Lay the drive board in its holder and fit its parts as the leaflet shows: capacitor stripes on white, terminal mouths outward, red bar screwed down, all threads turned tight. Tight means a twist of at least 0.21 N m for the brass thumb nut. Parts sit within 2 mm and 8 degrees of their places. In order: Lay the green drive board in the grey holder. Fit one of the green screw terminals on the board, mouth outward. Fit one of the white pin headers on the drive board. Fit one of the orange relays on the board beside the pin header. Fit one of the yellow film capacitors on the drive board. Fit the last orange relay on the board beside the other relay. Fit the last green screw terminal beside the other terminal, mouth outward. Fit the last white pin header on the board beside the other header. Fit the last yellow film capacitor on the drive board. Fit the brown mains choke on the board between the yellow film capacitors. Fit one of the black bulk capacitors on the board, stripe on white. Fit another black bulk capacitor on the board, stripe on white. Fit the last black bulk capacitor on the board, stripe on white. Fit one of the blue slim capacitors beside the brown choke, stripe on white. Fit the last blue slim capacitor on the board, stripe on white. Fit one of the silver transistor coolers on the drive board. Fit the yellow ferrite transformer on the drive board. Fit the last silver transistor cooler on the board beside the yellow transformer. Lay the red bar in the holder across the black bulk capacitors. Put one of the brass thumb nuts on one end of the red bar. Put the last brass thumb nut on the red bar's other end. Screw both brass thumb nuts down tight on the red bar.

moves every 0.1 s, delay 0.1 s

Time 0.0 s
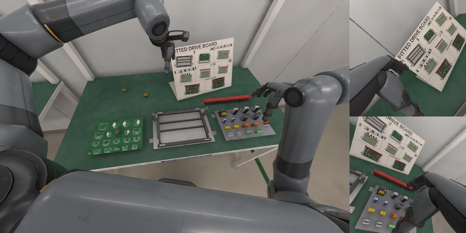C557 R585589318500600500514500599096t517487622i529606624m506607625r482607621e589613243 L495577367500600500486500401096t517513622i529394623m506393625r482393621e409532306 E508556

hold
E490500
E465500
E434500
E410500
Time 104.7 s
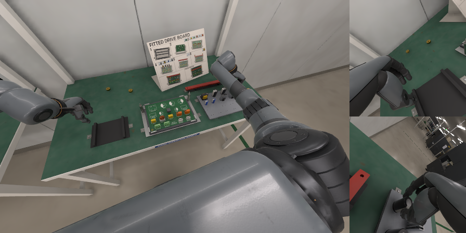C557 R599635394506599484599495510012t515527623i525565625m506544567r487540559e580589308 L405608319500600500529500404034t517479624i526428625m506428625r487460566e374536218 E479556

R500481500t505518495i498480493m500500497r500501498
R498469500t505516496i499483494
R496460499t505514497i499485495m500501498r500501499
R491462497500494500500t505513497i499486495e511492499
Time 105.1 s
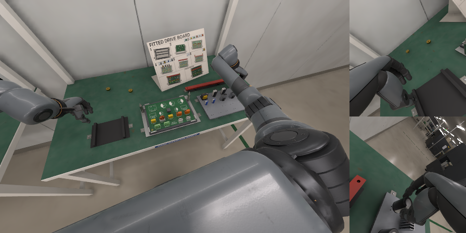C557 R598623394506599484599495510013t516526623i525565625m506544564r487541557e581586309 L404608319500600500529500404034t517479624i526428625m506428625r487460566e374536218 E479556

R482471495500483500500t504514497r500501499e518498490
R474482492499473500500e521504482
R468491490499466500500t503516496i499485495e523506477
R464497489500462500500t503518495i499484494
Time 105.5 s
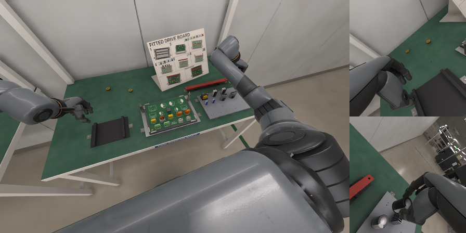C557 R587614391512598487589495546014t517525624i525565625m506545563r486542556e590587302 L405608319500600500529500404034t517479624i526428625m506428625r487460566e374536218 E479556

R461500489500461500500t503519495i499483494
R461500489500461500500
R461500489500461500500t503520494i498482493
R461500489500462500500t504520494e517495482
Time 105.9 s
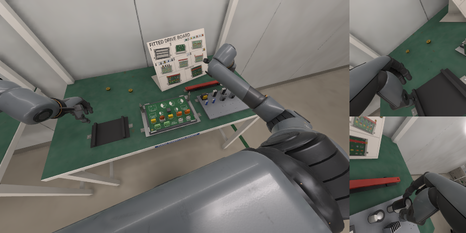C557 R570614387518598496547494588013t516525623i525565625m506545563r486542556e599588292 L405608319500600500529500404034t517479624i526428625m506428625r487460566e374536218 E479556

R461500488499462501500e516493485
R461500488499461501500i498481493e514493487
R461500489500461501500e511493490
R461500490500461501500
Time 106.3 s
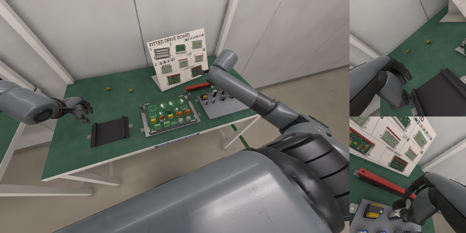C557 R553614382518598506490496599013t516526623i525565625m506545563r486542556e605585287 L405608319500600500529500404034t517479624i526428625m506428625r487460566e374536218 E479556

R462500490500461500500
R462500489500461501500
R462500490500461501500
R462500490500461501500
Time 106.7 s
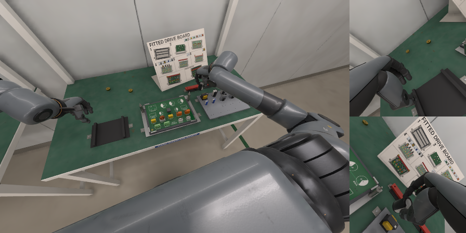C557 R536614377512598515436496576013t516526623i525565625m506545563r486542556e607580288 L404608319500600500529500404034t517479624i526428625m506428625r487460566e374536218 E479556

R462500490499461501500
R463500491499461501500
R465502492500461501500
R470507493500466501500
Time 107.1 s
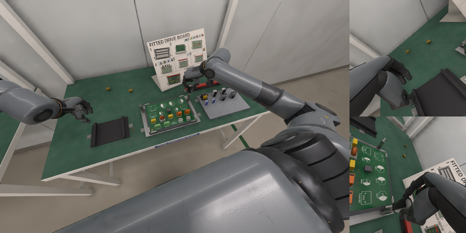C557 R519615373502598519404497527013t516526623i525565625m506545563r486542556e603577296 L405608319500600500530500404034t517479624i526428625m506428625r487460566e374536218 E479556

R477512495499475501500
R484518497499485501500
R490524498500494500500
R495525499t504521494i498480493
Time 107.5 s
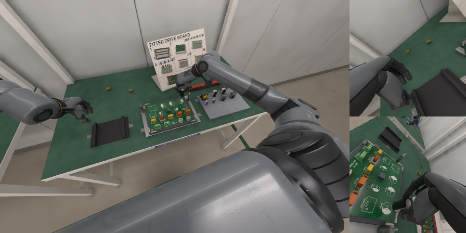C557 R511623371497598518400497502013t516526623i525565625m506545563r486542556e597581300 L405608319500600500529500404034t517479624i526428625m506428625r487460566e374536218 E479556

R498523499
R500517500
Rt505520494
R500501500
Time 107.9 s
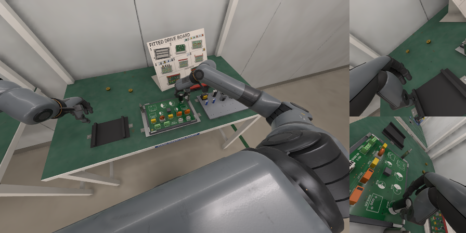C557 R511630371497598518400497502013t516526623i525565625m506545563r486542556e596584300 L405608319500600500529500404034t517479624i526428625m506428625r487460566e374536218 E479556

Rt505519495i498481494
hold
R500500499500497500500
R500502499500493500500t504517496i498483494
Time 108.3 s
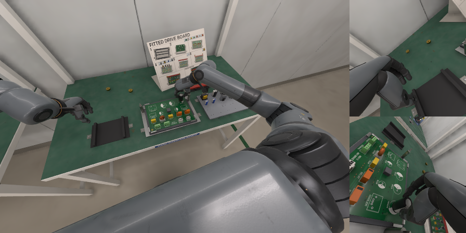C557 R511630371497598518400497500013t517526623i525565625m506545563r486542556e596584300 L405608319500600500529500404034t517479624i526428625m506428625r487460566e374536218 E479556

R499503500500494500500t504515496i499485495
R498503500500497500500t504514497i499486496
R499502500t503513497i499487496
R499502501
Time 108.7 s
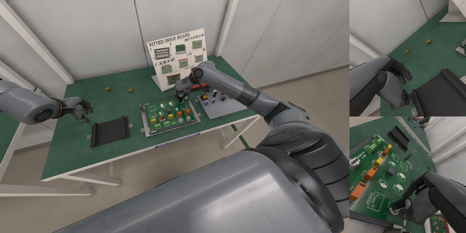C557 R510632371496598518400497494013t517525623i525565625m506545563r486542556e595584301 L405608319500600500529500404034t517479624i526428625m506428625r487460566e374536218 E479556

R499502501t503512497i499488496
R500503500
Rt502512497
Rt502515496i499486495
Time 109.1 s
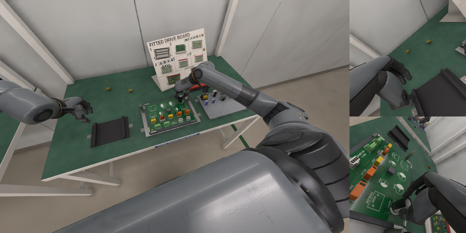C557 R510633371496598518400497494014t517525623i525565625m506545563r486542556e594584301 L405608319500600500529500404034t517479624i526428625m506428625r487460566e374536218 E479556

Rt503518495i499484494
Rt503519495i498483494
Rt503520494i498481493
R500500500t504522494i498480493
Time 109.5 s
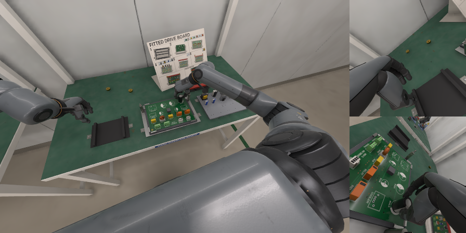C557 R510633371496598518400497494013t516526623i525565625m506545563r486542556e594584301 L405608319500600500529500404034t517479624i526428625m506428625r487460566e374536218 E479556

R500501500
R500502500t502511498i499490497
Rt500499500i500499500
Rt500499500i500501500
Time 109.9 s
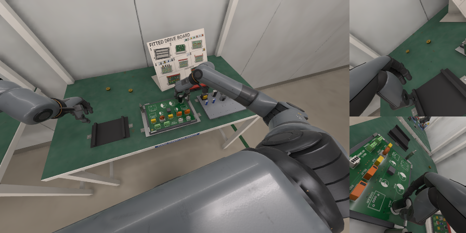C557 R510633371496598518400497494014t516525623i525565625m506545563r486542556e594585301 L404608319500600500529500404034t517479624i526428625m506428625r487460566e374536218 E479556

R500501500t500499500i500502500
Rt500499500i500502500
Rt500498500i500502500
Rt500496500i500503500
hold
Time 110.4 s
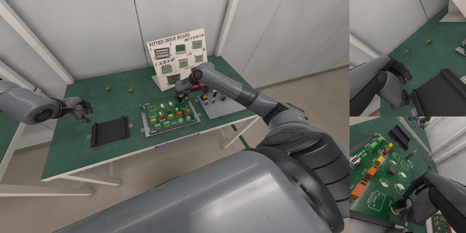C557 R510633371496598518400497494018t516522623i525568625m506545563r486542556e594585301 L405608319500600500529500404034t517479624i526428625m506428625r487460566e374536218 E479556

Rt501499500i500502500m500499505r500499505
Rt501501500m500498507r500498506
R500494500i500501500m500499508r500498508
R501483500m500500506
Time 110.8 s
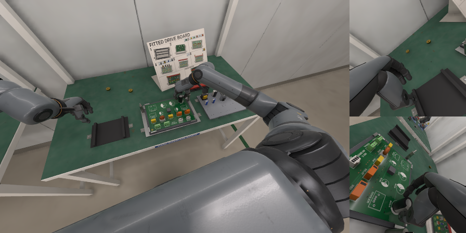C557 R510633371496598518400497494020t516521623i526571625m506543569r487541561e594584301 L405608319500600500529500404034t517479624i526428625m506428625r487460566e374536218 E479556

R507474502m500500504r500500504
R517471504m500500503
R530478508
R542490511499499500500
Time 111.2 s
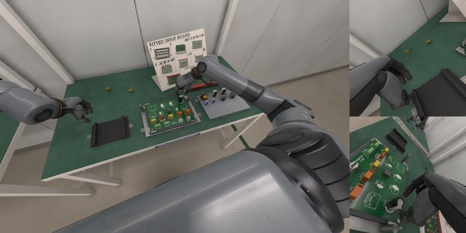C557 R516622373496598518400497494020t517521623i526571625m506543574r487540566e599579300 L405608319500600500529500404034t517479624i526428625m506428625r487460566e374536218 E479556

R549498513
R551500514
R549500514500499500500
R548500514
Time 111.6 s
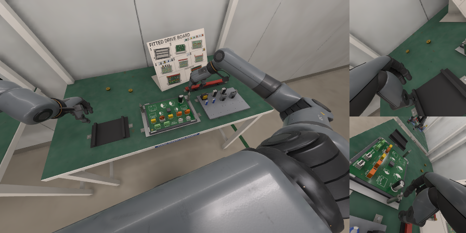C557 R537621378495598517400497493020t517521623i526571625m506543575r487540566e603575296 L404608319500600500529500404034t517479624i526428625m506428625r487460566e374536218 E479556

R549500514
R549500514500499499500
R549500514
R549500514
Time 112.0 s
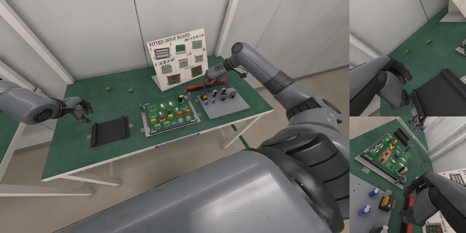C557 R559621384495598517400497492020t517521623i526571625m506543575r487540566e604573296 L404608319500600500529500404034t517479624i526428625m506428625r487460566e374536218 E479556

R549501514499499499500
R547504513
R536509510
R520516506
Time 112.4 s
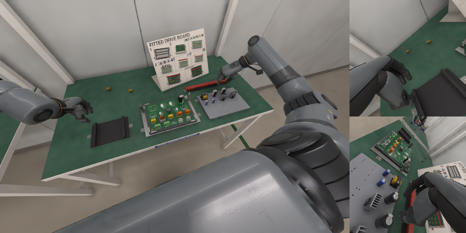C557 R580622390495598517400497491020t517521623i526571625m506543575r487540566e601572301 L404608319500600500529500404034t517479624i526428625m506428625r487460566e374536218 E479556

R508515502
hold
R500501500
hold
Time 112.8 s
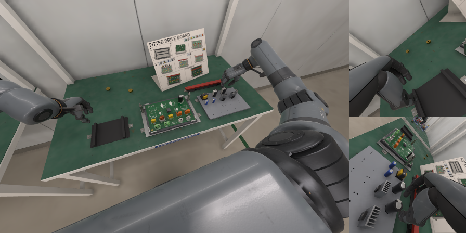C557 R583626391496599517400497491020t517521623i526571625m506543575r487540566e600573302 L405608319500600500529500404034t517479624i526428625m506428625r487460566e374536218 E479556

hold
R500506500
R501512500
R500514500
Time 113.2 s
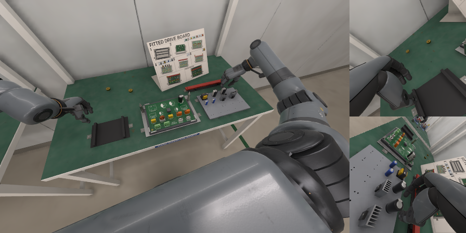C557 R583628391496599517400497491020t517521623i526571625m506543575r487540566e599573302 L405608319500600500529500404034t517479624i526428625m506428625r487460566e374536218 E479556

R500514500
R500513500
R500511500
R500506500
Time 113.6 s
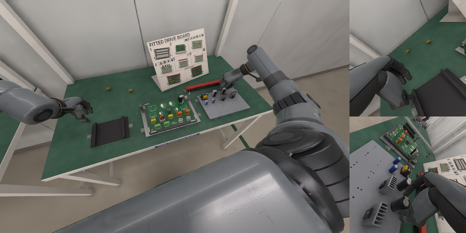C557 R584635391496599516400497491020t517521623i526571625m506543575r487540566e597576303 L405608319500600500529500404034t517479624i526428625m506428625r487460566e374536218 E479556

hold
hold
Rt500505500i499494500
hold
Rt500505500i499494500
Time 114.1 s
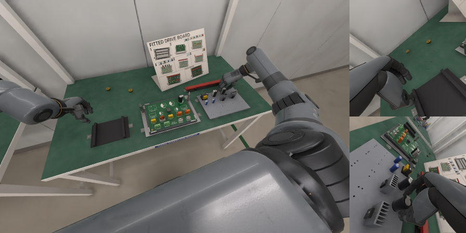C557 R583635391496599517400498491015t517524624i525568625m506543575r487540566e597576303 L405608319500600500529500404034t517479624i526428625m506428625r487460566e374536218 E479556

Rt501500500i500497499
Rt501512497i499486496m500500499r500500499
Rt502524493i498476491m500500497r500500497
Rt503529490i498472488
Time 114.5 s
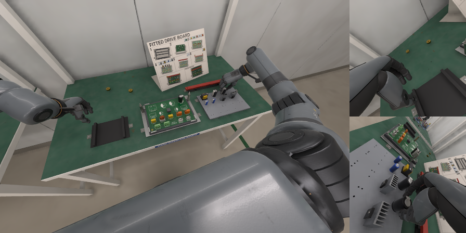C557 R583635391496599517400497491012t515526623i525565625m506544574r487540565e597576303 L405608319500600500529500404034t517479624i526428625m506428625r487460566e374536218 E479556

Ri498474489m500500497r500500497
Rt506526492m500500497r500500497
Rt507523493i498475490m500500497
Rt507521494i498477492m500500497r500500497
